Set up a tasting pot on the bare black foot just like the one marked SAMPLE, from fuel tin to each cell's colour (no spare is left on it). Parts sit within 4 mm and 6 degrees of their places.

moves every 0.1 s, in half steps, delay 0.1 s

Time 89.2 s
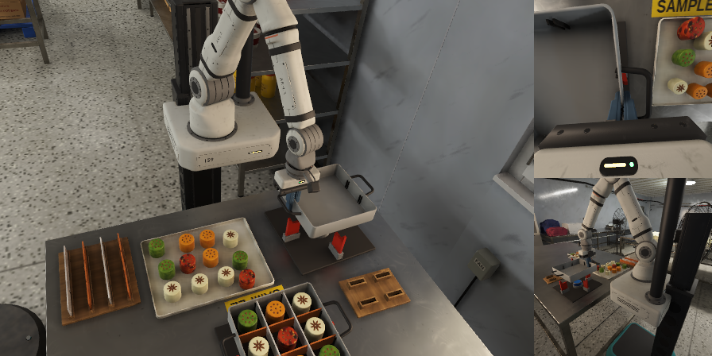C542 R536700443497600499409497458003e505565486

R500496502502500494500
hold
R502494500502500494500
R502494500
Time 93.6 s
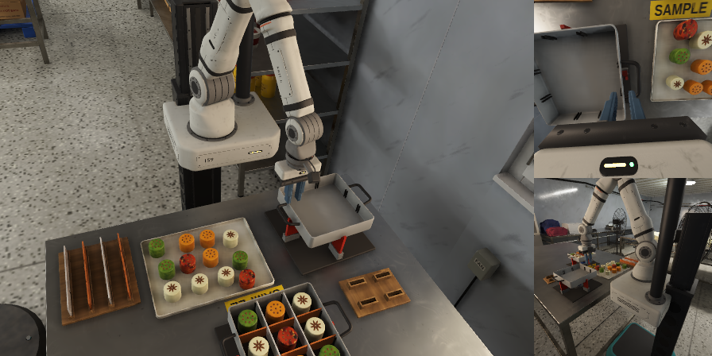C542 R535685443501600499408500460020e497559496

R426406507502504502500
R400444508502504502500
R390480507500504502500
R404500506500504502500
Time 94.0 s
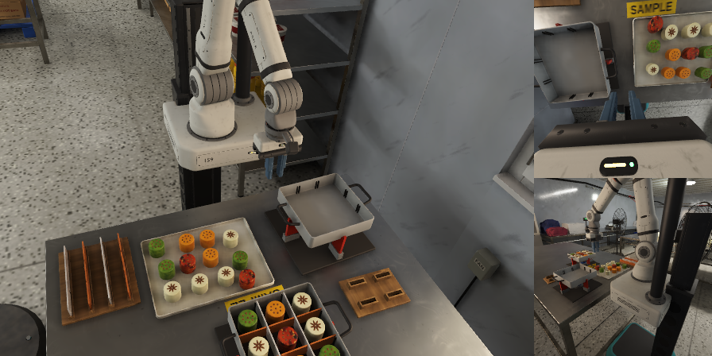C542 R516672445500600500407500463020e483554509

R430506505
R458510504
R478510501
hold
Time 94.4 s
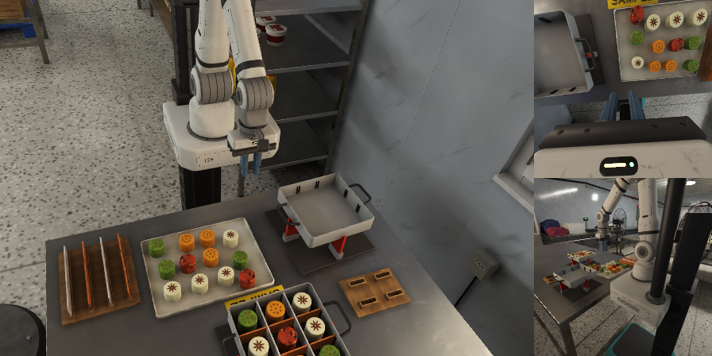C542 R506673446500600500407500464020e480553512

hold
hold
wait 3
R498500500
hold
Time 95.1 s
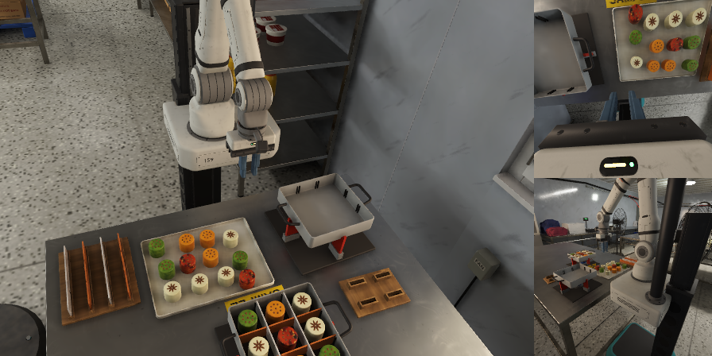C542 R505673446500600500407500464020e480553511

hold
R500500500
hold
B497500500
B489500500
B479500500
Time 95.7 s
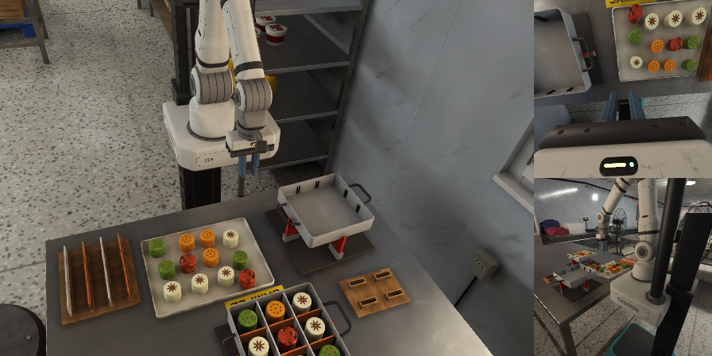C542 R505674446500600500407500464020e480553513

B469500500
B460500500
B455500500
B453500500
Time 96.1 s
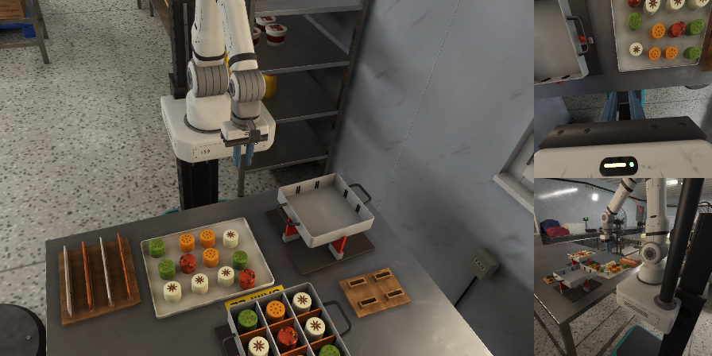C542 R500673460500600500407500464020e474553528

B454500499
B458500499
B466500499
B475500499
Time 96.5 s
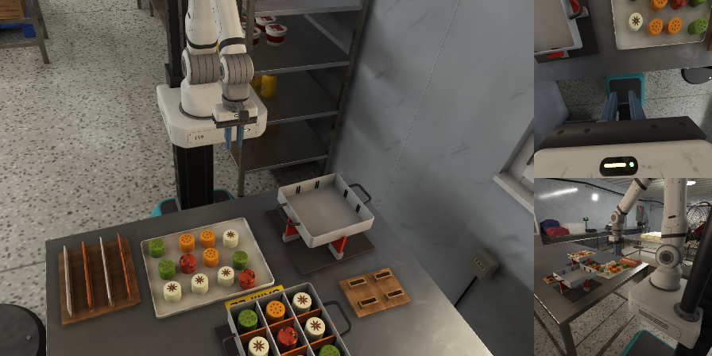C542 R493673478500600500407500464020e468553545

R502502496 B486500499
hold
hold
hold
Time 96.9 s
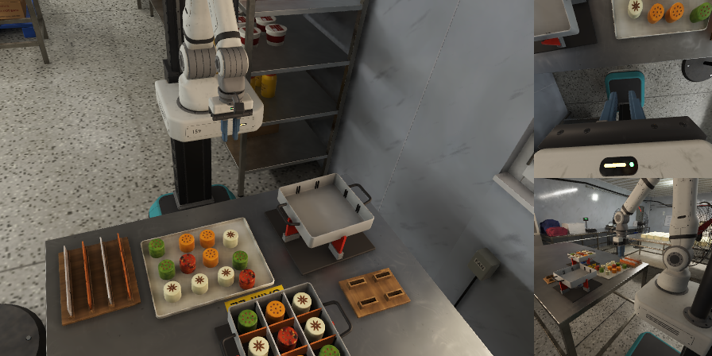C542 R491673482500600500407500464020e466553548

hold
hold
hold
hold
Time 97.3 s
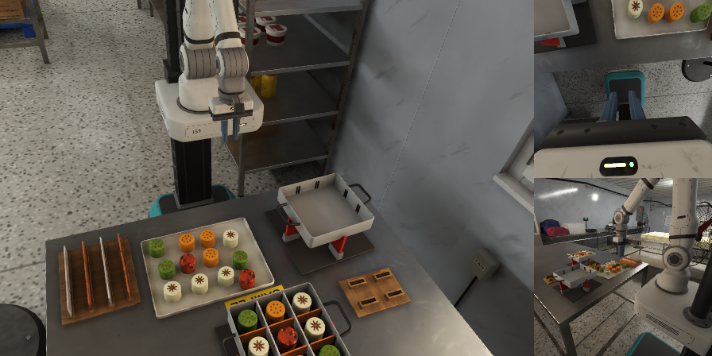C542 R491673482500600500407500464020e466553548

R498500498 B500500500
R490500490
R477498477
R460498458
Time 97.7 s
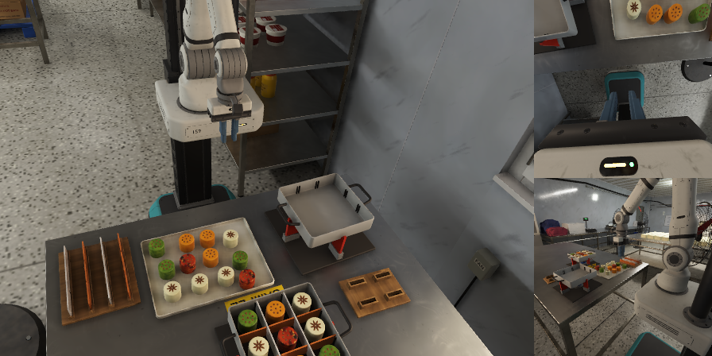C542 R489673480500600500407500464020e466554547

R443498440
R429498425
R418496415
R412496412
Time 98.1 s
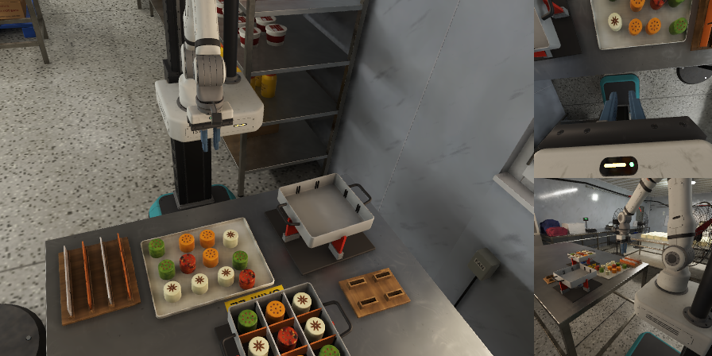C542 R474673465500600500407500464020e464556537

R412496410
R412496410
R412496408
R412496410
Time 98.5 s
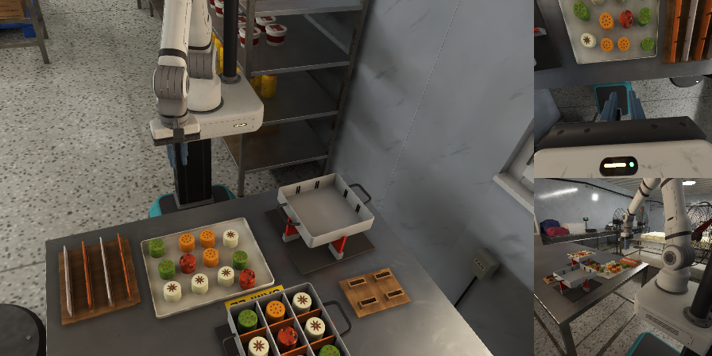C542 R455672446500600501407501464020e459560522

R412498410
R412502410498498502500
R414506409
R416516409
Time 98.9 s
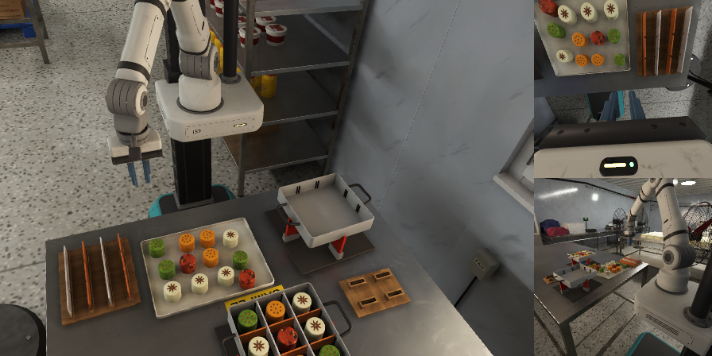C542 R436672427500600500407500463020e451569507

R416528411
R418544415
R425558421
R435576431
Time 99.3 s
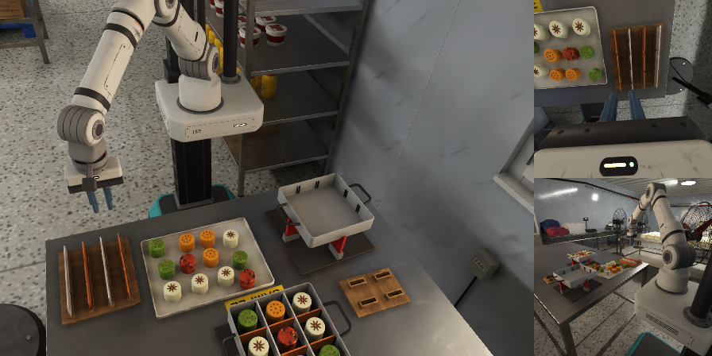C542 R418681409500600500407500463020e441585491

R448592442
R460604458
R475606471
R487592483
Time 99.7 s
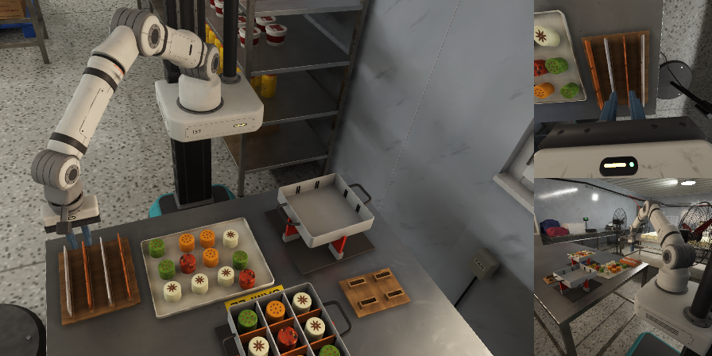C542 R408702400500600501407500463020e435603479

R494572492
R498548498
R500528498
hold
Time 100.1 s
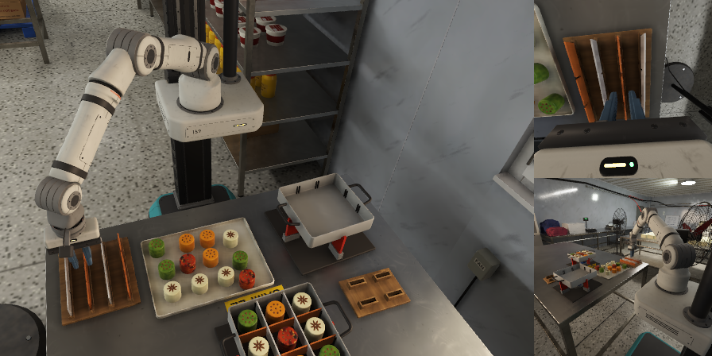C542 R407714399500600500407500463020e433609476

R500502500
hold
hold
R500510500
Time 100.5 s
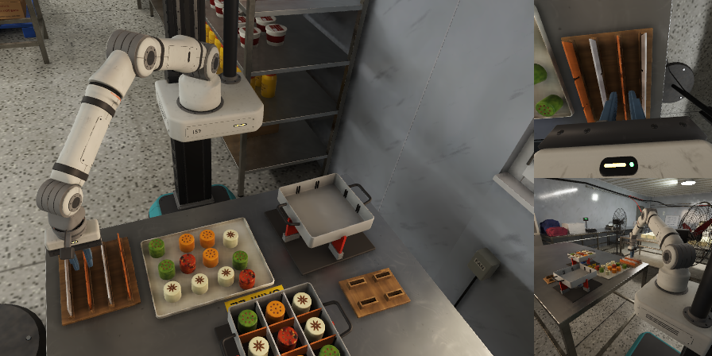C542 R407714399500600500407500463020e433610476

R500524500500498498500
R500536498
R500540498
R500536500
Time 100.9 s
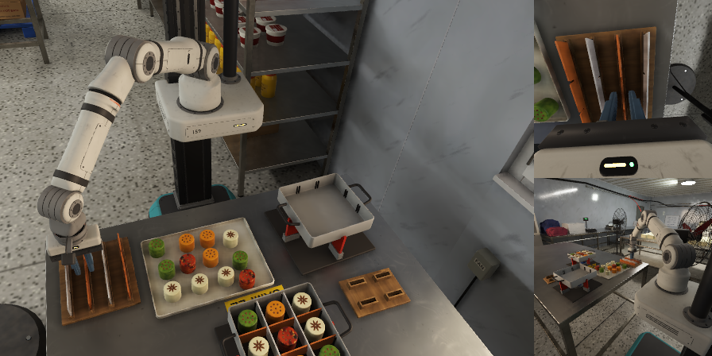C542 R407721398501600500407500462020e432614474

R500528500
R500516502
hold
hold
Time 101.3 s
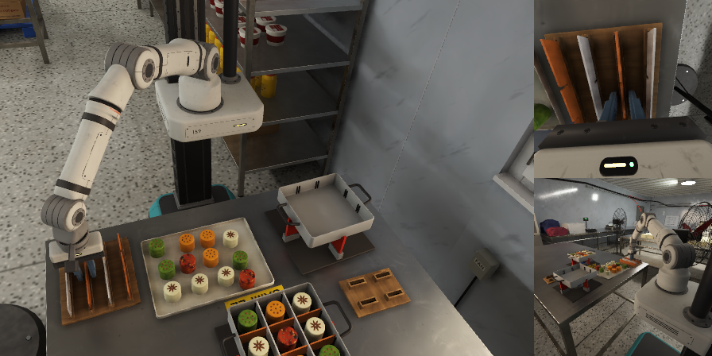C542 R408725398500600500407500462020e432616473

R500498500500500500480
hold
hold
hold
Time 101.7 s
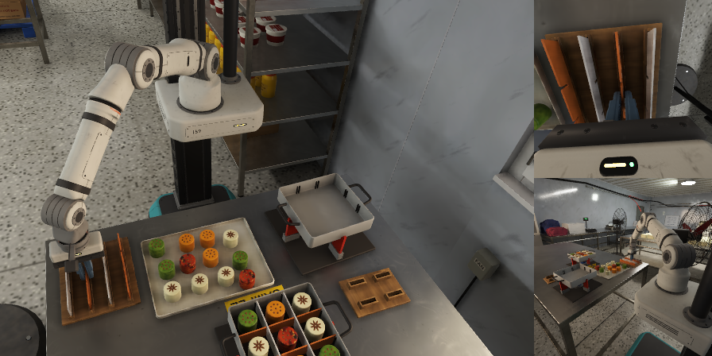C542 R408725398500600500407500462003e432616473

hold
hold
R500484500
R502464502500496500500
R510434506500488500500
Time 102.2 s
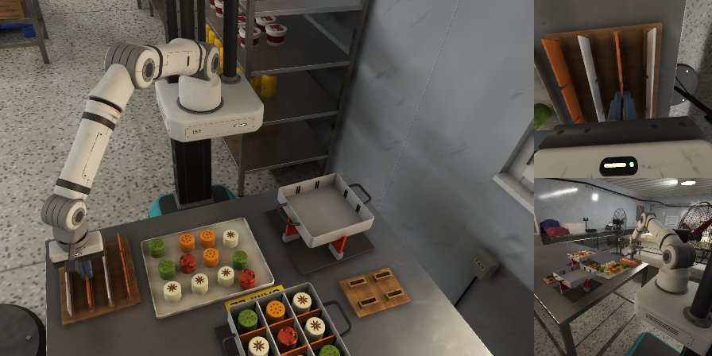C542 R408723398500600500408500462002e433614474

R524412511500478500500
R553404520500470500500
R579410533502466500500
R600426540502466500500
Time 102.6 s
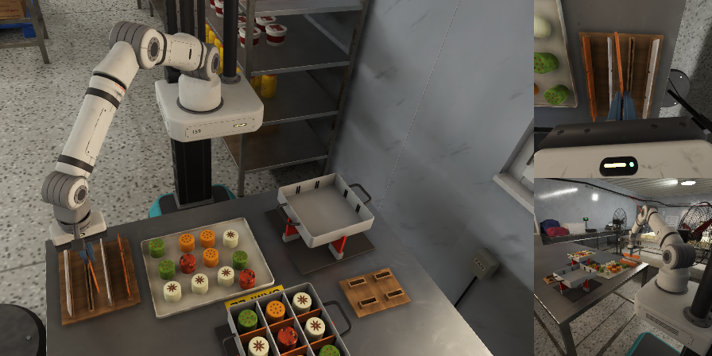C542 R416705402500600500416500446002e440598481

R610444546500466500500
R616460549500466500500
R620470549502466500500
R622480549502466498500
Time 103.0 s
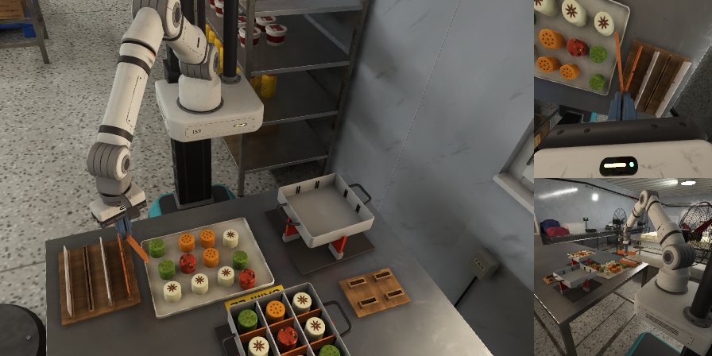C542 R440694411500600500432500426002e453584490

R622486551500464498500
R622490551500464500500
R624492551500466500500
R624496551502466500500
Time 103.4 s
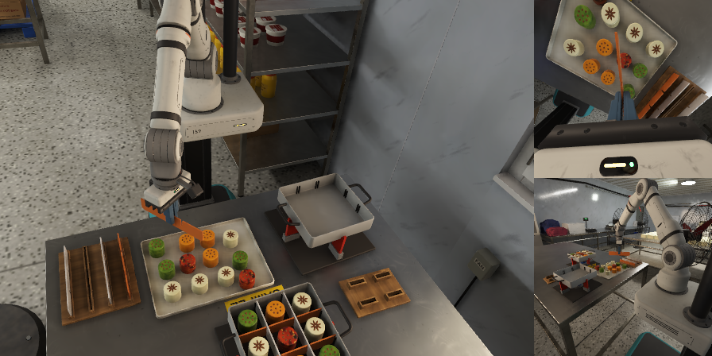C542 R466691421500600500454500411002e465576497

R622498551502466498500
R622498551500466498500
R622500549500466498500
R624500551500466500500
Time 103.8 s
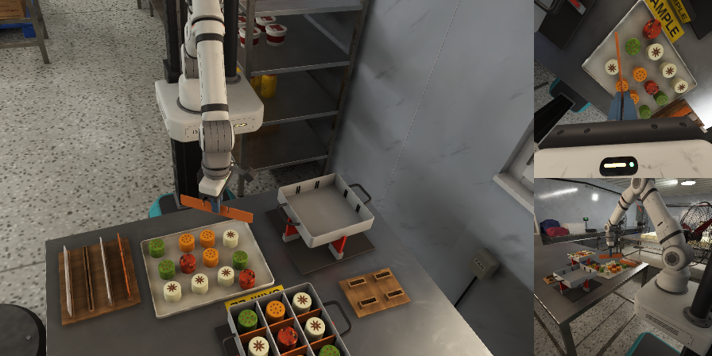C542 R493691432500600500479500402002e478573503

R624498551500466500500
R622498551500464498500
R622498551500464498500
R622500549500466500500
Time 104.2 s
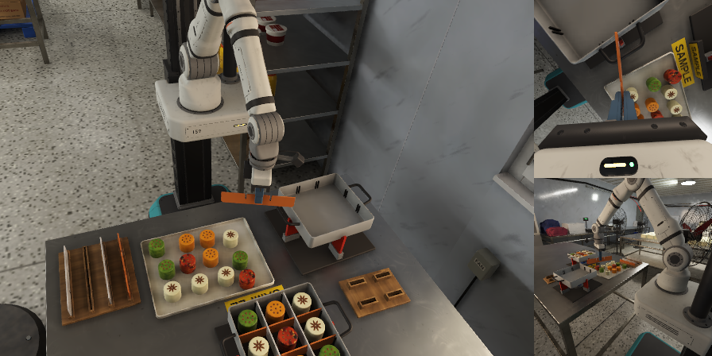C542 R520691442500600500505500400002e490573508

R622500549502466500500
R618500547502468498500
R610502546500470498500
R588504536500476498500
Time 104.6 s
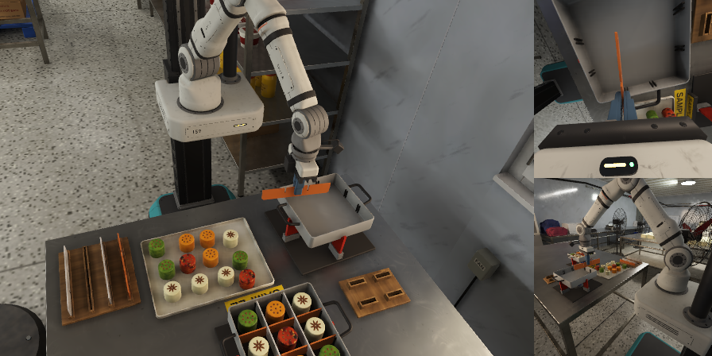C542 R546691452500600501529501404002e502576512

R563510527500482500500
R535512515500488500500
R516510505500494498500
R504504500500498498500
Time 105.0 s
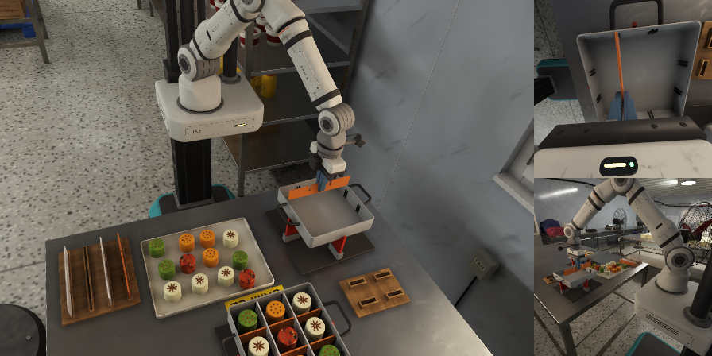C542 R558694457499600500541500409002e508579512

hold
hold
hold
R500506502
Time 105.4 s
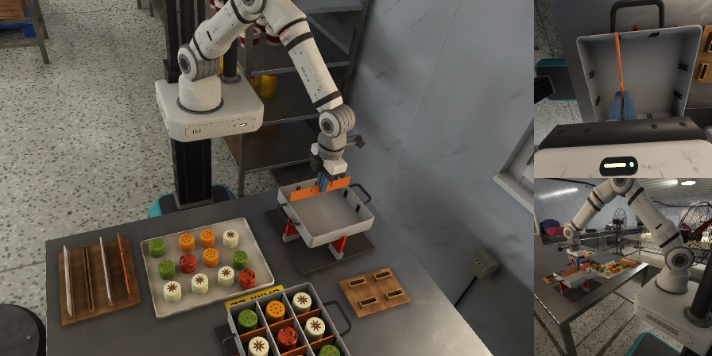C542 R558694457500600500542500409002e508579512

R502514504
R502518502500500502500
R500516500
R500518500
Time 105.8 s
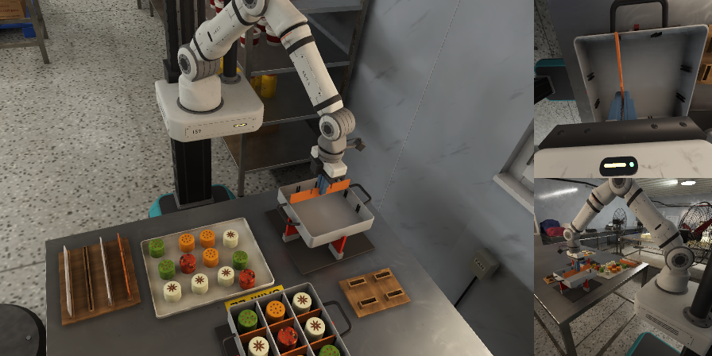C542 R558698457499600500542501409002e509581511

R500520502
R500524502
R500528500
R498528500
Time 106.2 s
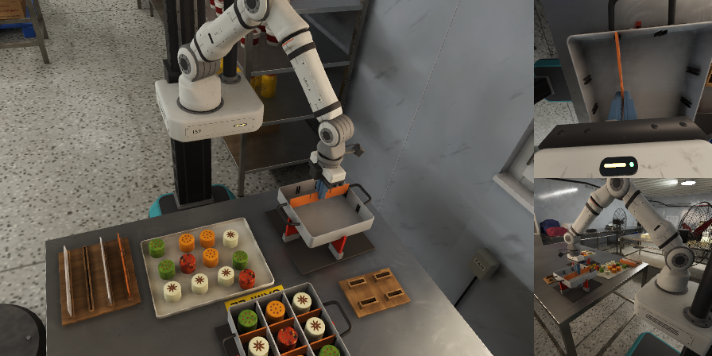C542 R558703458499600500542501409002e511583509

R498524500
R500512500
R500504500
hold
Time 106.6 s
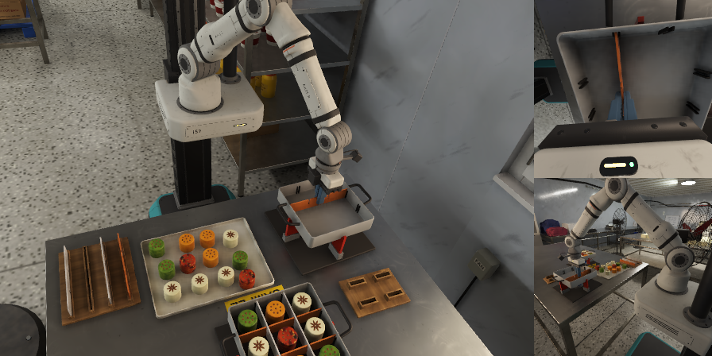C542 R558706458500600500541501409002e512585508

hold
R500502500500500500515
hold
hold
hold
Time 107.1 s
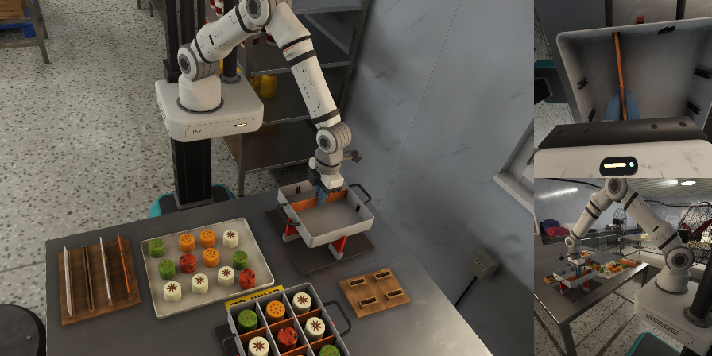C542 R558707457500600501541501409017e512585508

hold
hold
R500482500
R498464500500502500500
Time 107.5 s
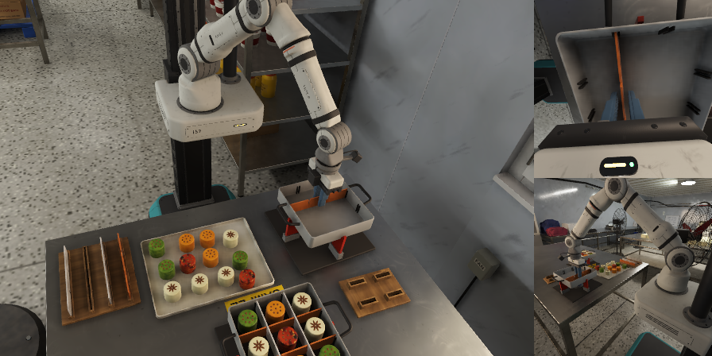C542 R558706457500600501541501409017e511585508

R490442498500508500500
R478430493500514500500
R443434476500524500500
R408450462500534500503
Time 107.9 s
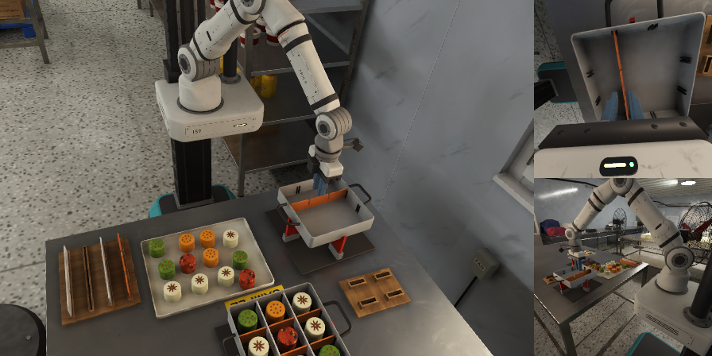C542 R552692455500600500531500405017e504577512

R388470453500538500500
R382486451500538502500
R380496451500538502500
R378498451500538500500
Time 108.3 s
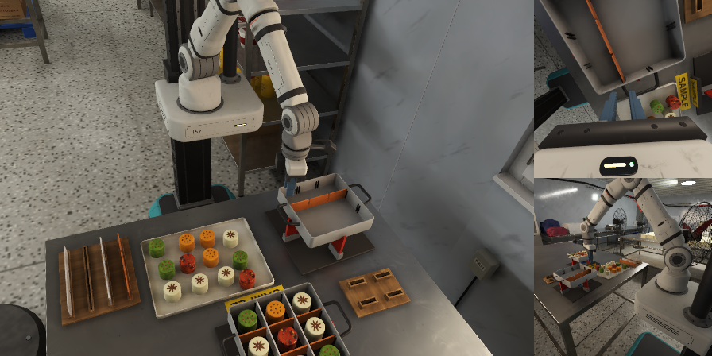C542 R527688445500600500503500400020e491573510

R376500451500538500500
R378500451500540502500
R380500451500540502500
R378500449500538502500
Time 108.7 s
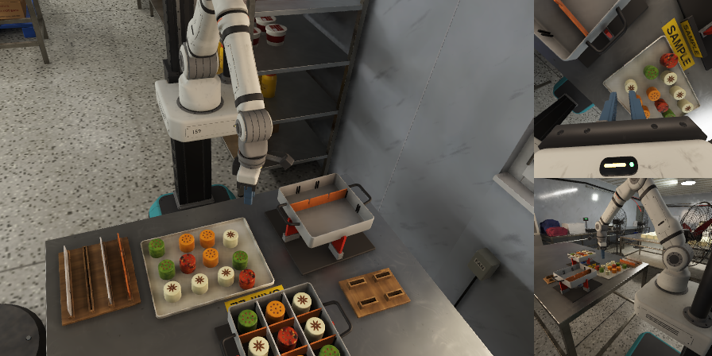C542 R501688435500600501473501404020e479572505

R378500449500538500500
R378502449498538500500
R380504451498538502500
R380508451500538502500
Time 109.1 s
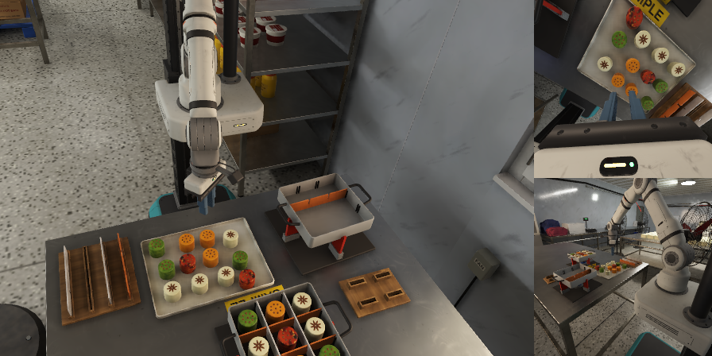C542 R474688425501600500447500415020e467574499

R380514451500538502500
R380520451500538502500
R384530453500538500500
R388542455498540500500
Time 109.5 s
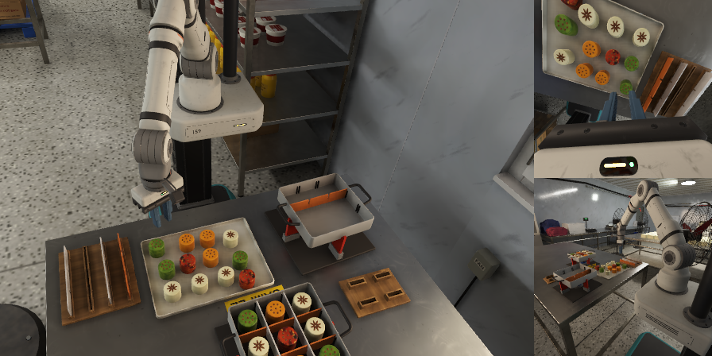C542 R448693415501600501425501434020e455582491

R398560458498538502500
R415574465500536502500
R445576476500530500500
R471566487498522500500
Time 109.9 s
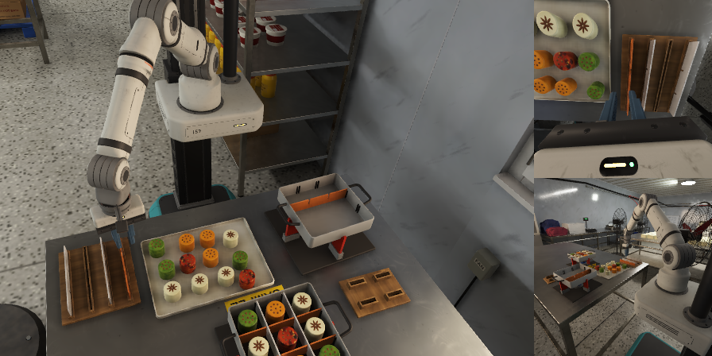C542 R429708408501600501410501456020e445595482

R490544494498514502500
R498526498500508502500
R500512500
hold
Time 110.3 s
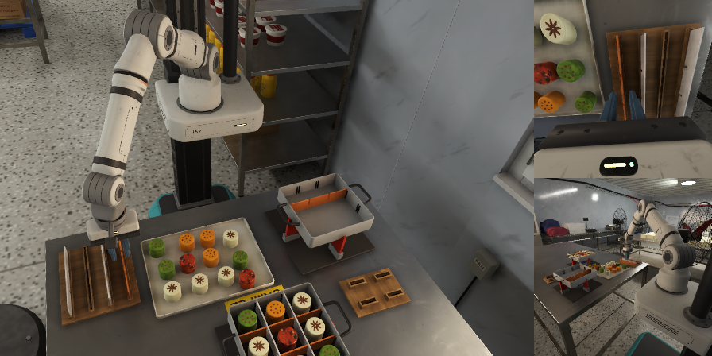C542 R428715407500600501407500463020e444599479

R502498500
hold
hold
hold
